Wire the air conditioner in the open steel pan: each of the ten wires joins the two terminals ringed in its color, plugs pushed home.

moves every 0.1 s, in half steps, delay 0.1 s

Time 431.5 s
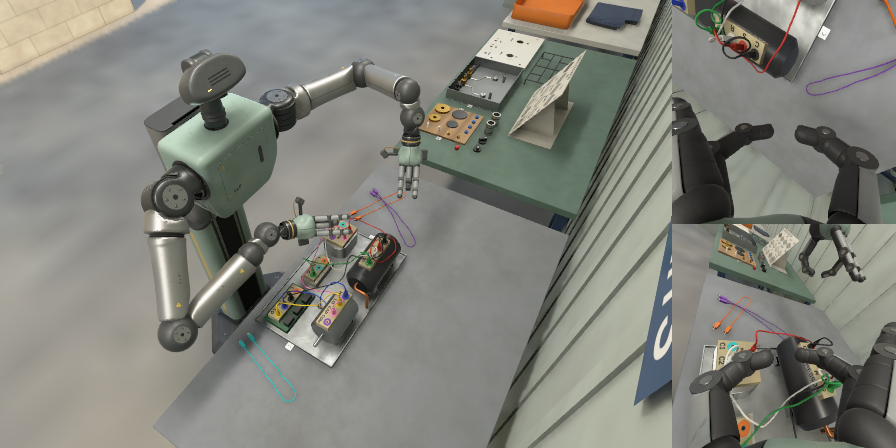C550 R483761479582529550557443440022t500480629i523603629m500519631r477602630e382754382 L548750503498589455519545587021t500521629i523399631m500482631r477399630e513698598

R459490414468454494500e448366431
R454488402470458504500
R449484387475468513500
R445486381483480521500
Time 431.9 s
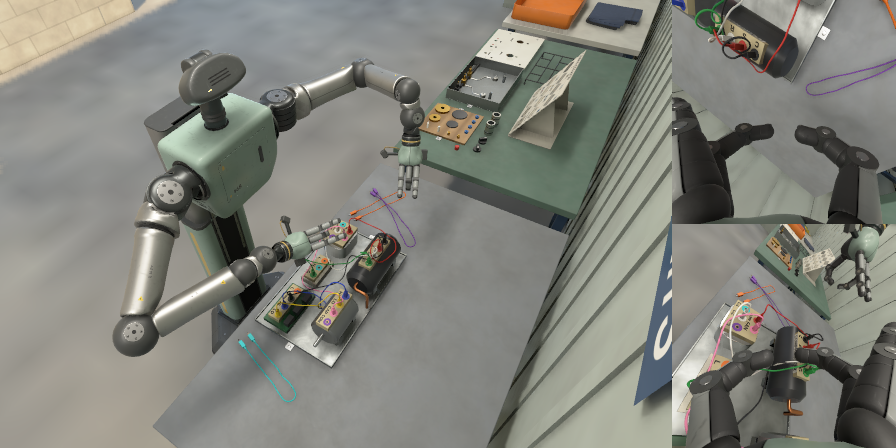C550 R474759460564540565568431475022t500480629i523603629m500519631r477602629e369727366 L548750503498589455519545587021t500521629i523399631m500482631r477399630e513698598

R443484377491490525500
R445484379499496524500
R445484377501500520500
R445484373497502518500
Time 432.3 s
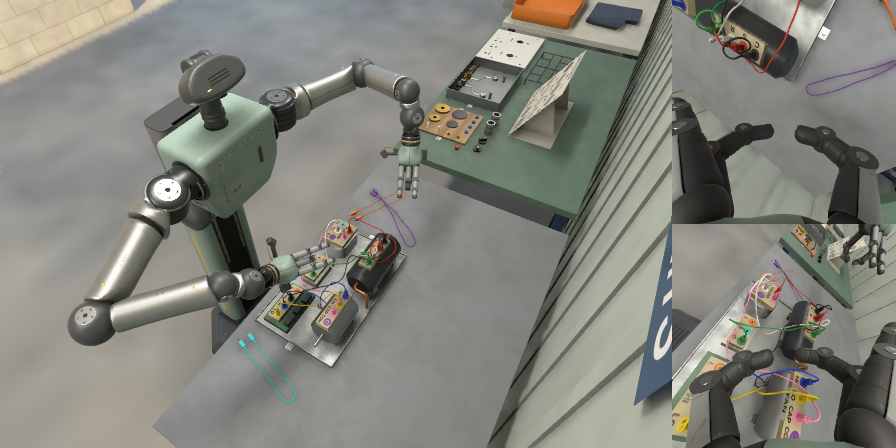C550 R461756433552553567580443483022t500480629i523603629m500519631r477602629e352710366 L548749503498589455519545587021t500521629i523399631m500482631r477399630e513698598

R445484377487502515500
R447486381479504513500
R447486381469508514500
R449484383461514512500
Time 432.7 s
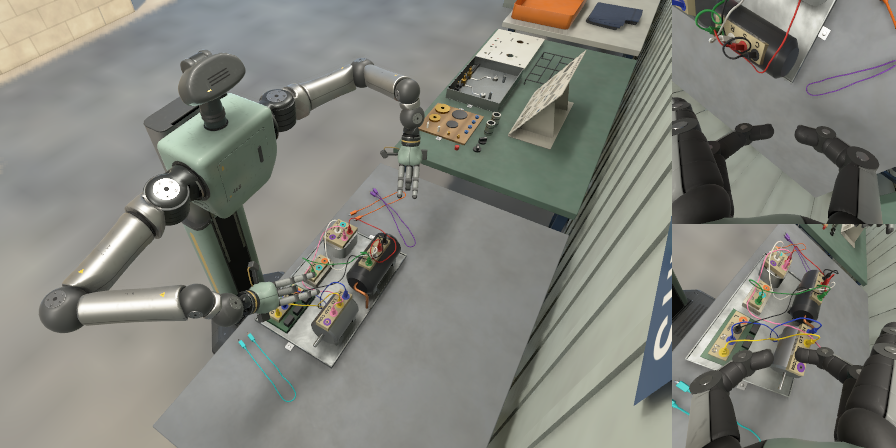C550 R448753404547568556586451487022t500480629i523603629m500519631r477602629e338701371 L548750503498589455519545587021t500521629i523399631m500482631r477399630e513698598

R454486396465518510500
R461488412472518508500
R470492432478516507500
R477494451486514505500
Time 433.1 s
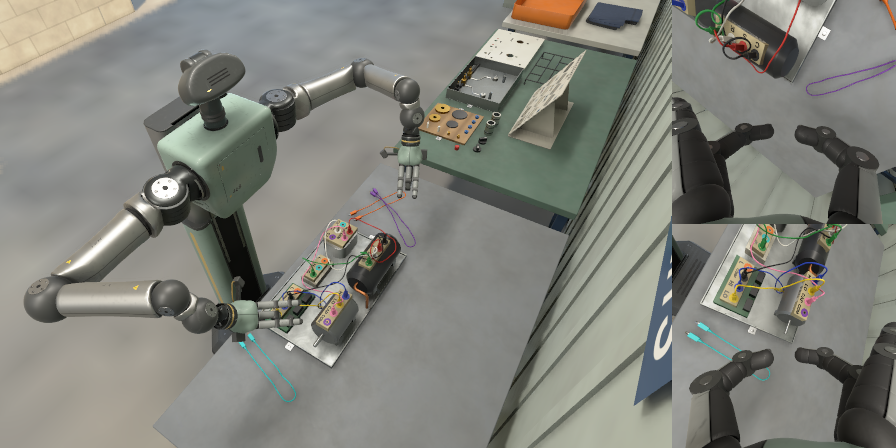C550 R440751385549580536587453487022t500480629i523603629m500519631r477602629e332697374 L548749503498589455519545587021t500521629i523399631m500482631r477399630e513698598

R488496473492508502500
hold
hold
hold
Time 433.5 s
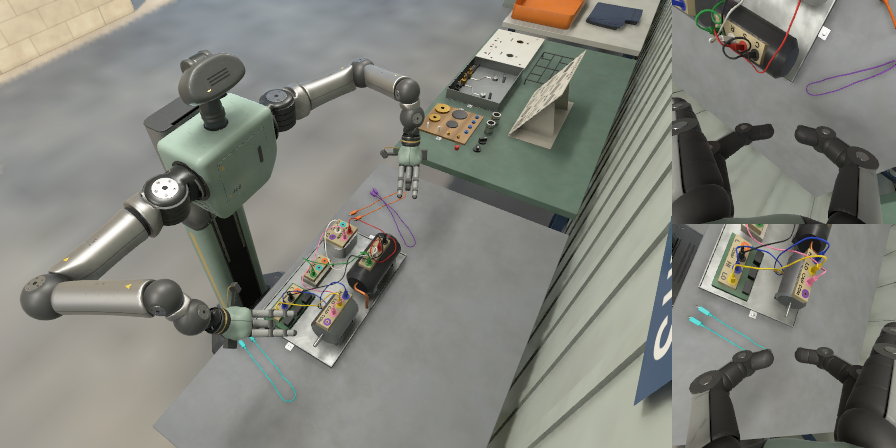C550 R438750380549582529587454485022t500480629i523603629m500519631r477602629e331697375 L548749503498589455519545587021t500521629i523399631m500482631r477399630e513698598

hold
hold
R498500504
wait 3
R498494502 L498494500
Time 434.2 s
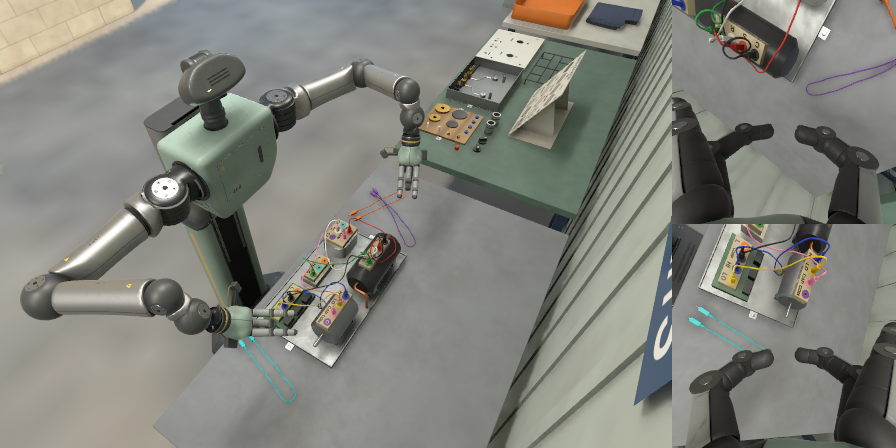C550 R438751380549582529587454485022t500480629i523603629m500519631r477602629e331697375 L548749503498589455519545587021t500521629i523399631m500482631r477399630e513698598

R498482502e504488498 L498482500e504480496
R500464502e504472498 L498466502e502464496
R500450502e506460496 L498450502e504456496
R498450502e504460498 L498450502e504458496
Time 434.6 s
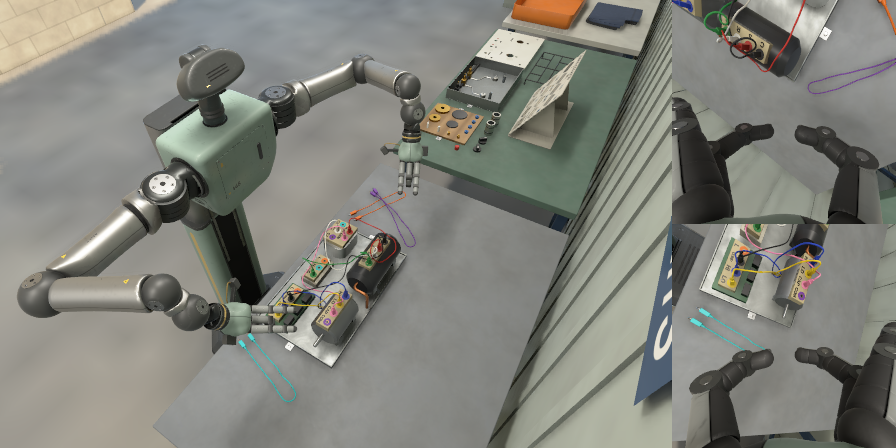C550 R439744381549582529587454485022t500480629i523603629m500519631r477602629e331691375 L548743503498589455519545587021t500521629i523399631m500482631r477399630e513692598

R498454500e504460498 L498454502e504458496
R498458500e504460498 L498458502e504460496
R498458502e504458498 L498458500e504458496
R498464502e502456498 L500464500e502458498
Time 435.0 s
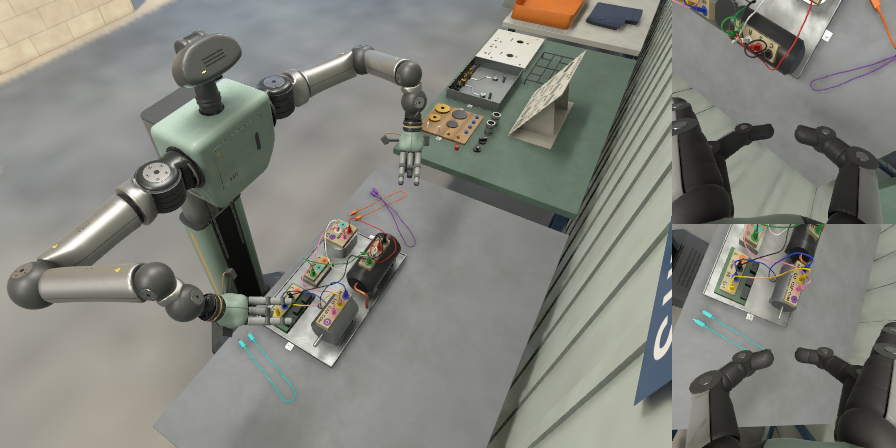C550 R439735380549582529587454485022t500480629i523603629m500519631r477602629e331685375 L548734503498589455519545587021t500521629i523399631m500482631r477399630e513686598

R498480502e502468500 L498480502e502470498
hold
hold
hold
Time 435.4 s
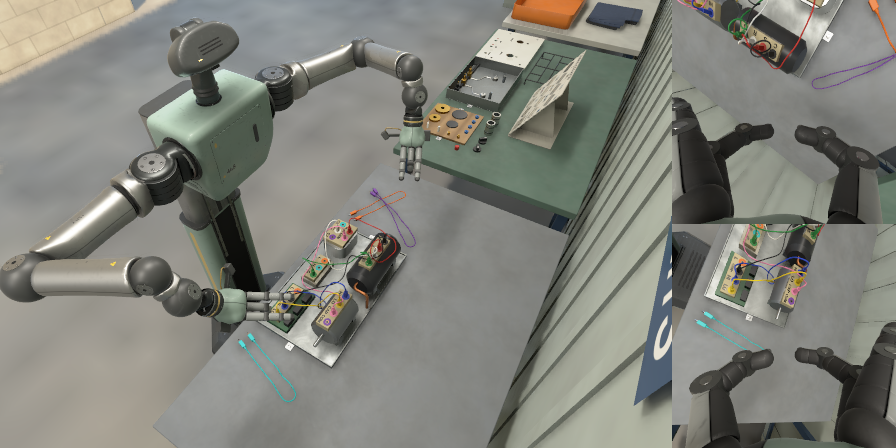C550 R439732381548582529587454485022t500480629i523603629m500519631r477602629e331678375 L548731503498589455519544587021t500521629i523399631m500482631r477399630e513679598

hold
L498500504500504500500
L493514516500522496500
L488532529500542494500
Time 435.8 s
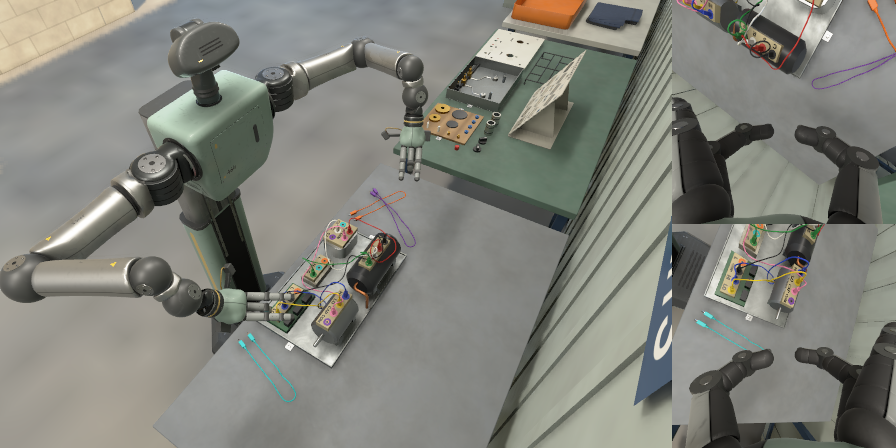C550 R439732380549582529587454485022t500480629i523603629m500519631r477602629e331678375 L547732504496589455526544586021t500521629i523399631m500482631r477399630e513680598

L486538535500554492500
L486536533498558492500
L484538531496560492500
L486534529492558492500e500500500
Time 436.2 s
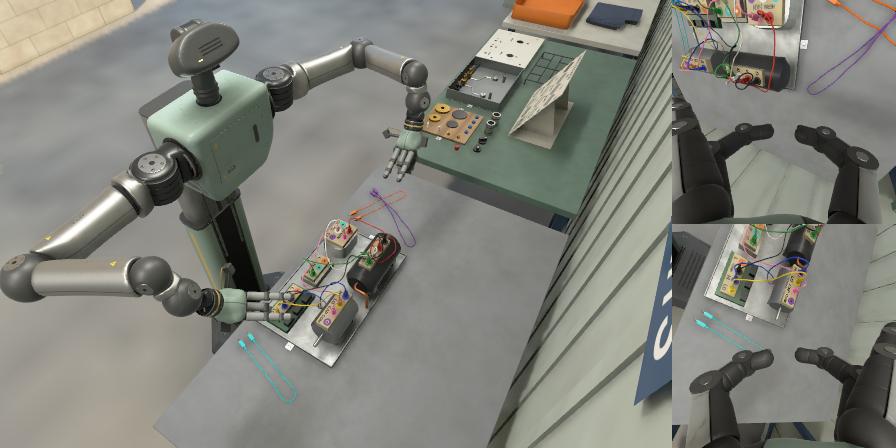C550 R439732381549582529587454485022t500480629i523603629m500519631r477602629e331678375 L544741511483589458561543567021t500521629i523399631m500482631r477399630e512681599

L488532529490560493500e504496496
L488532531488560493500e504492494
L488532531488560493500e507492490
L488532531486560495500e511486485
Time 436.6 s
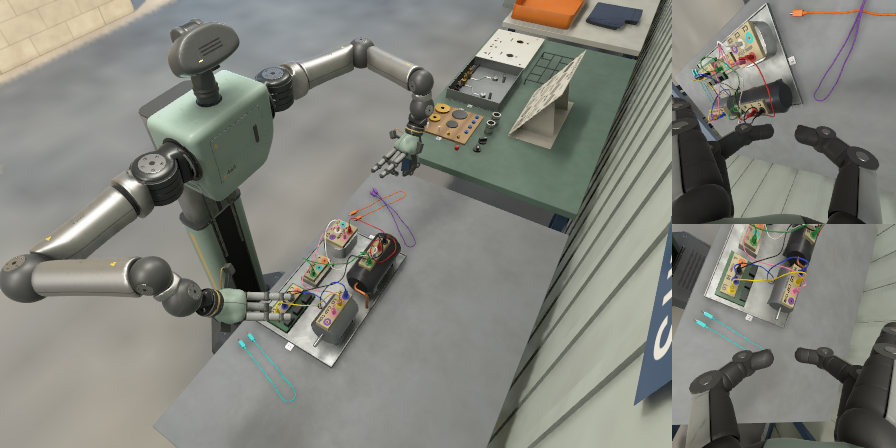C550 R439732381549582529587454485022t500480629i523603629m500519631r477602629e331678375 L541748517470587461586542530021t500521629i523399631m500482631r477399630e513680599

L488534531484558497500e513484481
L488536531482558497500e515482479
L484540535480558497500e515480475
L484540537482558499500e520484465
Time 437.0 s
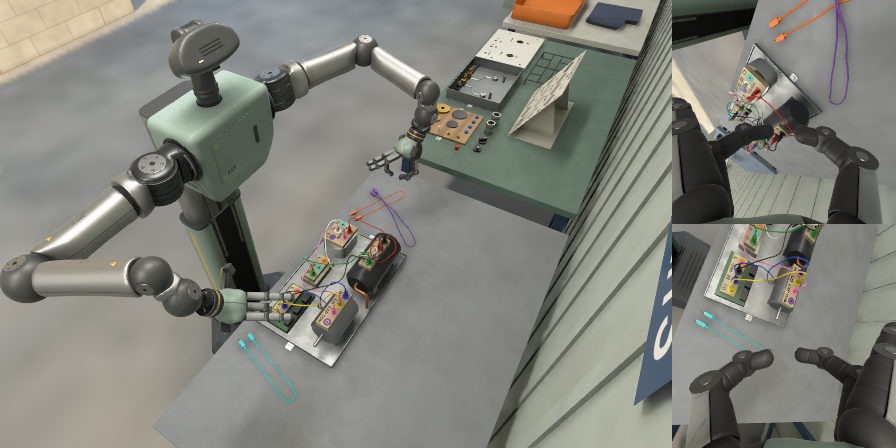C550 R439732381549582529587454485022t500480629i523603629m500519631r477602629e331679375 L539756523458584465591542491021t500521629i523399631m500482631r477399630e514677596

L484544539484558499500e524490459
L484546539486560499500
L484544539490560499500
L484546539492562498500
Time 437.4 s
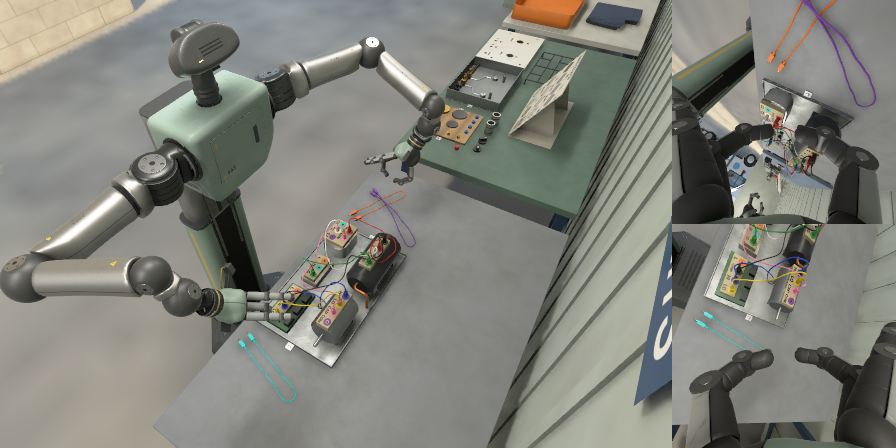C550 R439732381549582529587454485022t500480629i523603629m500519631r477602629e331678375 L536765531446581477577537449021t500521629i523399631m500482631r477399630e519675588

L484542537492560496500
L484540535490560497500
L486536533488560497500
L486536531486560497500
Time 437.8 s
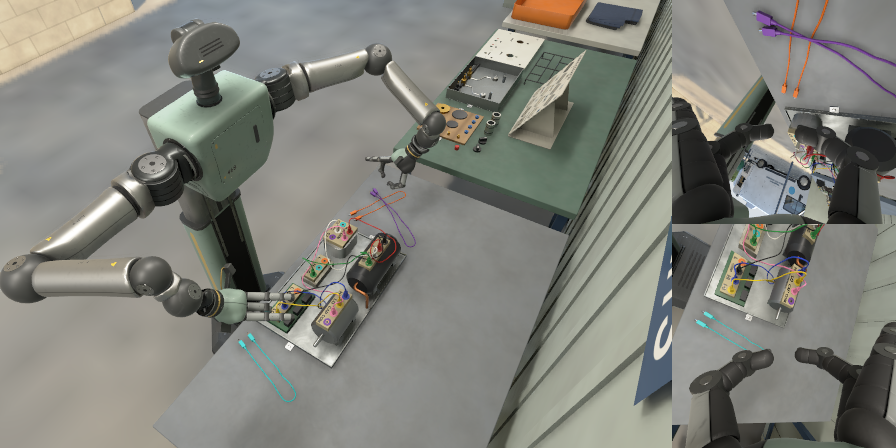C550 R439732380549582529587454485022t500480629i523603629m500519631r477602629e331678375 L533775539442581497548531418021t500521629i523399631m500482631r477399630e523676579

L488534529484558497500e509496477
L490532529484558497500
L490530527484558497500
L488530527484558499500
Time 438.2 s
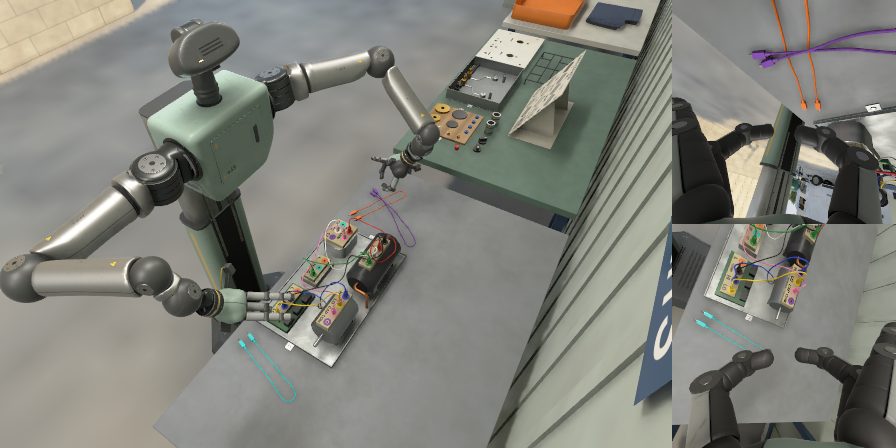C550 R439732380549582529587454485022t500480629i523603629m500519631r477602629e331678375 L530784546447584515502518402021t500521629i523399631m500482631r477399630e525676574

L489528525486558499500
L489528525486558499500
L489528525490558501500
L489530525494560500500
